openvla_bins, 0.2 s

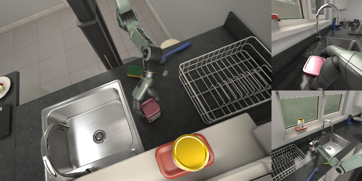R 72 91 747, 42 79 45, -86 50 -7, 69, tips 20 11 149, 27 98 150, 5 99 150, -17 97 146. Camera 813, -17 -40 -90

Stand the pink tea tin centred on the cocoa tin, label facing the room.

128 129 132 130 129 131 119 128 128 128 128 128 128 128 128 128 128 128 128
